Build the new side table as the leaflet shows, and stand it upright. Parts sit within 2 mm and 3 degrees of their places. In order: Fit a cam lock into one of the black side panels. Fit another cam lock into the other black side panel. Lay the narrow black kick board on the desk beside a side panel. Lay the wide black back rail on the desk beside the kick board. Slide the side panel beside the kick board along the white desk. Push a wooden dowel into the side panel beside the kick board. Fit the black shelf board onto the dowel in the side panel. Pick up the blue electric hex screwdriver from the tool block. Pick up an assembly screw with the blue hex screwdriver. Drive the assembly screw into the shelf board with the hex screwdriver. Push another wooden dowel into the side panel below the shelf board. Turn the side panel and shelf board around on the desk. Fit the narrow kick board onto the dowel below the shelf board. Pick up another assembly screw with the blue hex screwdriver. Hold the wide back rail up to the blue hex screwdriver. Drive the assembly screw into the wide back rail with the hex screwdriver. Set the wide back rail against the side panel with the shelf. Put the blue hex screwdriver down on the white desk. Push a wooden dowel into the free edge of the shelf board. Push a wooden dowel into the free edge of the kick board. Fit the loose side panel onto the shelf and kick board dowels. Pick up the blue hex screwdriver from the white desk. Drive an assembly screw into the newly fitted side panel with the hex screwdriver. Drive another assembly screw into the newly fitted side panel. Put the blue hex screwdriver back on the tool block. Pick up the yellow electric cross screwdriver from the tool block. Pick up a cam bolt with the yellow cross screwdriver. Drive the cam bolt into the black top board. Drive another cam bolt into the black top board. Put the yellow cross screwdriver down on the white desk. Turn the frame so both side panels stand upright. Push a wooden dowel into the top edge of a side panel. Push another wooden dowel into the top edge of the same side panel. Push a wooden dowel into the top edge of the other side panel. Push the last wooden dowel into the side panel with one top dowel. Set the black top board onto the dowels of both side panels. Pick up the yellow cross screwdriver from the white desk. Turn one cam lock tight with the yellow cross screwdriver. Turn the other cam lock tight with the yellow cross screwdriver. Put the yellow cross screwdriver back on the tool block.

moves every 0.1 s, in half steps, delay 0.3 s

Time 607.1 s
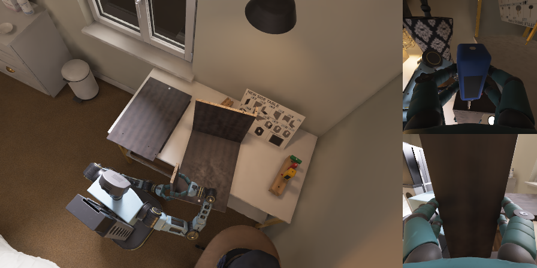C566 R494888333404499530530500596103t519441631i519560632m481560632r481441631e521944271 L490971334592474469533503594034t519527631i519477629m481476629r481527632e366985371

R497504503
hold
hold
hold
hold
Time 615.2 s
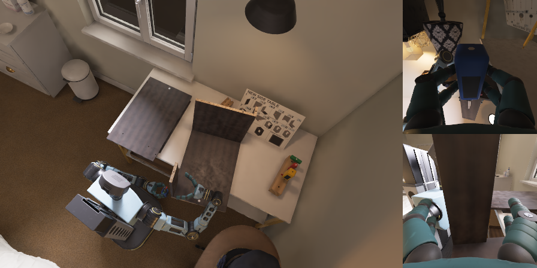C566 R505889330405500533533501595112t518427627i519573627m481573627r481427627e522942271 L473981339588473460542503591034t519526630i519475630m481475630r481526631e353981382

hold
hold
R497494500 L499494498
R497488500e500488500 L499486498e502488506
R497478500e500480500 L499478498e502478506
R497470500e500470500 L498468501e502468506
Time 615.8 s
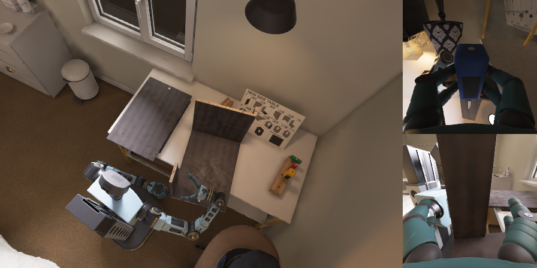C566 R508889329405500533533501595112t518427627i519573627m481573627r481427627e522941271 L473981339588473460542503591034t519526630i519475630m481475630r481526631e353981382

R497462500e500462500 L498462501e501460502
R497452500e500452500 L498452501e501452502
R497442500e500444500 L500442500e501446502
R497434500e501438502 L499434498e500444503
R497434500e503438503 L499432498e500444503
